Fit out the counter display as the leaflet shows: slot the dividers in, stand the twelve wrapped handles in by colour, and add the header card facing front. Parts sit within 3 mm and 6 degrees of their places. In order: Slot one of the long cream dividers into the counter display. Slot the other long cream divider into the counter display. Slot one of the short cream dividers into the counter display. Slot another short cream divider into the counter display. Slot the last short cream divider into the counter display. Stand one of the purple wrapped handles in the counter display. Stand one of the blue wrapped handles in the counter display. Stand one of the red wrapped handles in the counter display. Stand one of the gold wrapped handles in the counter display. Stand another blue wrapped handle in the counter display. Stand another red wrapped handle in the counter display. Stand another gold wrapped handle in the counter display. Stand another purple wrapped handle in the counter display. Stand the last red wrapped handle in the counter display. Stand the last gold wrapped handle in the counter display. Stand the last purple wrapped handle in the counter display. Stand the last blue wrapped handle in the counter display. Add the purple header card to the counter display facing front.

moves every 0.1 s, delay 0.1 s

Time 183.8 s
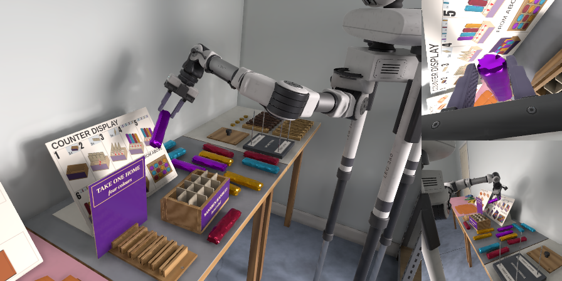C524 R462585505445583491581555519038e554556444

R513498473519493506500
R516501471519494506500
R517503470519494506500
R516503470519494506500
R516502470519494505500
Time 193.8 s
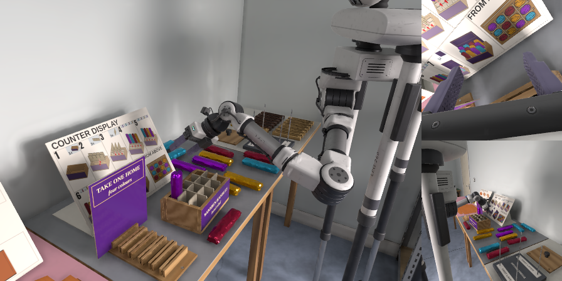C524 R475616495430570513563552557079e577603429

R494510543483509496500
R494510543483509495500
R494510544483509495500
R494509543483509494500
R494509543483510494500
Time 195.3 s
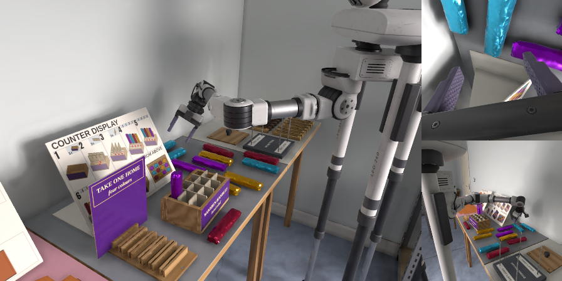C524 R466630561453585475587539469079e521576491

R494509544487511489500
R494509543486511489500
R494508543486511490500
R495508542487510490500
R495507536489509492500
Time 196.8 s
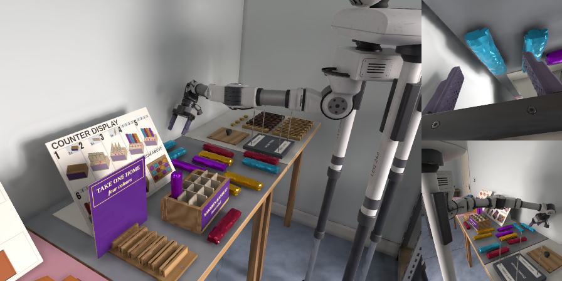C524 R461641591461578451578500438079e527580542

R495513495493501506500
hold
R499500500
hold
hold
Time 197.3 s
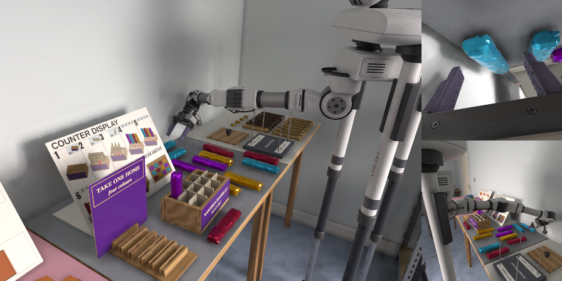C524 R459645589455571446577500437079e528583545

R500508499
R499515498499501500500
R498520497
R498518497
R499512498
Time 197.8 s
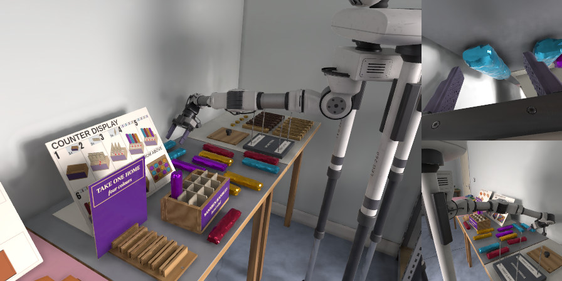C524 R458651589455570445577500436079e529586546

hold
hold
R500499500500500500496
hold
hold
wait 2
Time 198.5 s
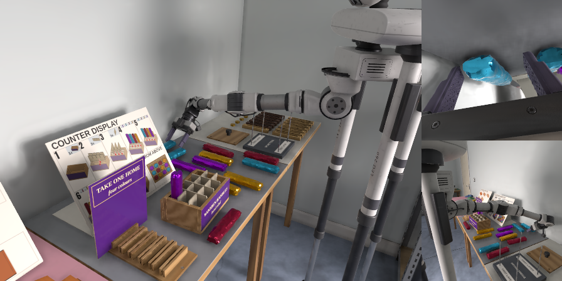C524 R458653588455570445577500436078e530587546

R500500500500500500496
hold
R500500500500500500496
hold
R500500500500500500496
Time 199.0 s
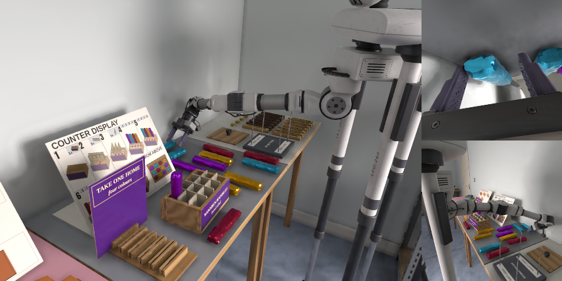C524 R458653588455570445577500436067e530587546

hold
R500500500500500500496
hold
R500500500500500500496
hold
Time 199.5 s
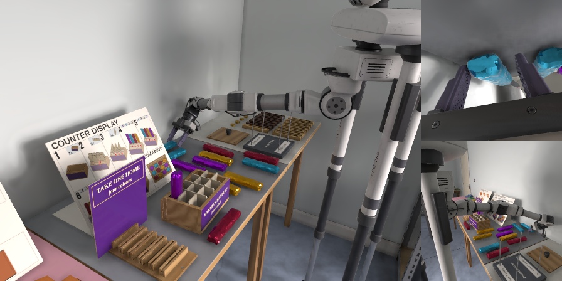C524 R458653588455570445577500436055e530587546

R500500500500500500496
hold
R500500500500500500496
hold
R500500500500500500496
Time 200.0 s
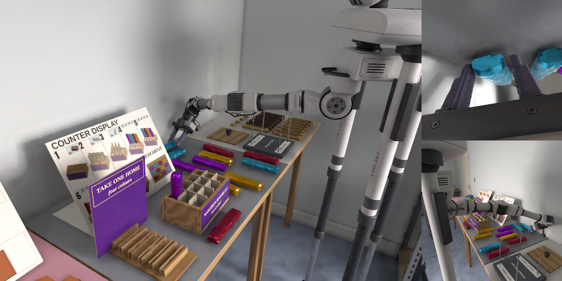C524 R458653588455570445577500436047e530587546

hold
R500500500500500500496
hold
R500500500500500500496
hold
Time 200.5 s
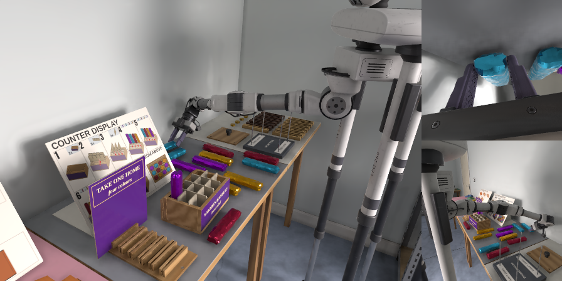C524 R458653588455570445577500436039e530587546

R500500500500500500496
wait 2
R501486498502499501506
R503471496504498502500
R506461490507496504500
R511462485511494506500e483478453
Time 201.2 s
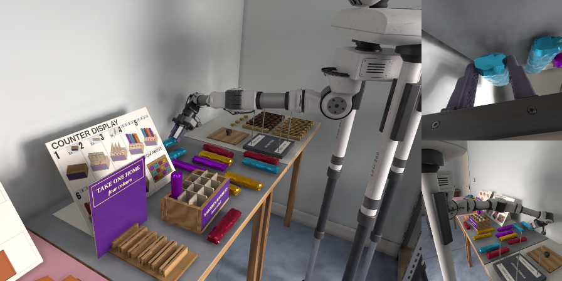C524 R460644587454572448578505438038e526581538

R514462480514492509500e484480445
R516461478515491510500e488482445
R517460477516491510500e492480447
R516460477516491510500
R516460477516491510500e500467454
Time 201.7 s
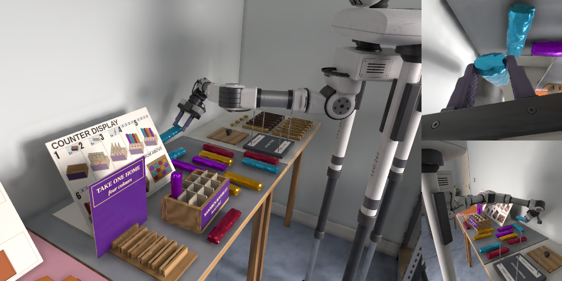C524 R467624576448576461583533454038e520570511

R516462477516491511500e504459458
R517461476516491510500e507463458
R517461476517491510500
R515465473517491509500
R514469470517491508500
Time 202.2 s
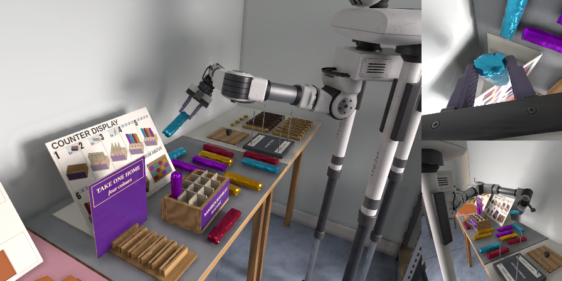C524 R475605564440576475580557480038e523556489

R513475466517491507500
R512480462518491506500
R511486457518491504500
R511490453519491503500
R510493452519491502500e535523440
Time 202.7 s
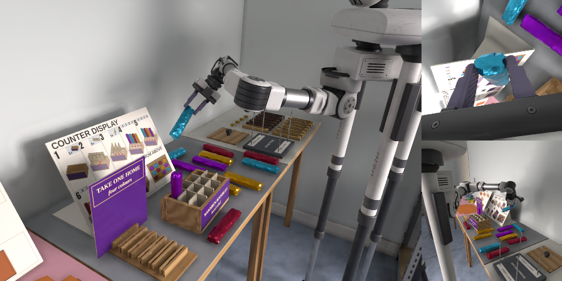C524 R481596544436576489575565511038e534558461

R510494451519491502500e540527443
R509494451519491502500e545529446
R510494451519492502500e549532450
R510494450519492502500
R509494450519492502500
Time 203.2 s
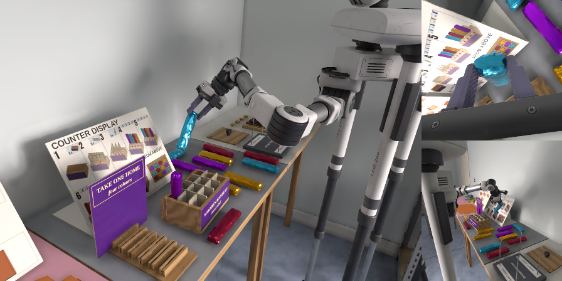C524 R486593519434575505569558543038e557574434

R509493450519491503500
R509493451519491502500
R509494450519492502500
R509494450519492502500
R509493450519492503500
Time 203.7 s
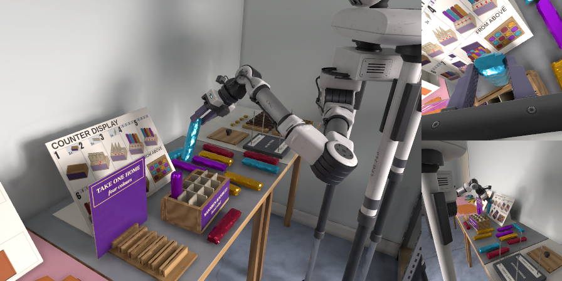C524 R490590493430568520559541569038e586592423

R509493451519492502500
R509495452519492501500
R508496454519492500500e532531508
R506499458519493499500
R503503463518494498500
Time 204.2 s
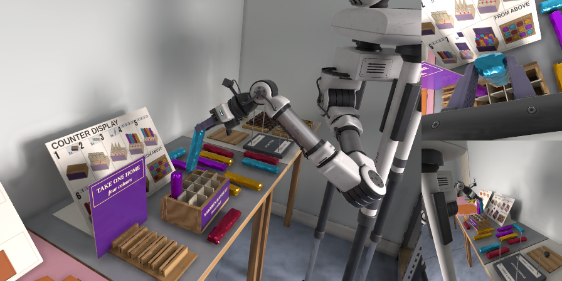C524 R494587470426559532549515586038e604608425

R497509469514496498500
R492514476509497499500
R492511487
R496505496
hold
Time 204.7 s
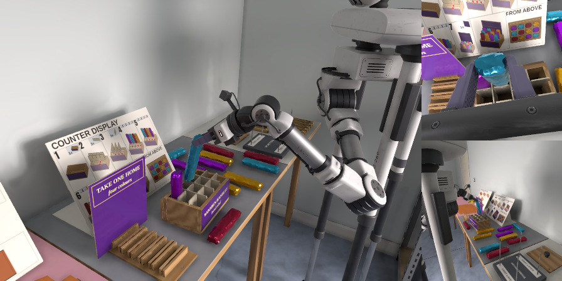C524 R492591460425555537545501589038e607614428

hold
hold
R494506502501501501500
R489512503502501503500
R490517502503501503500
R496516500
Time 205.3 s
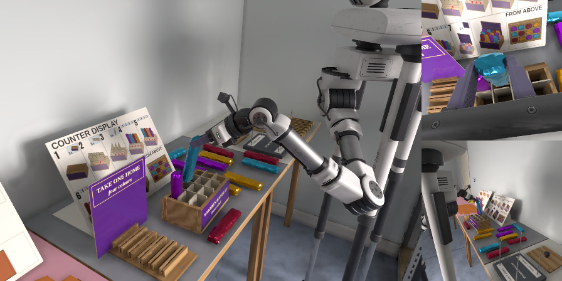C524 R489594461424553538546501589038e606618430

R501512499
R503507499
R504504498
R505502498
R503501498499500499500
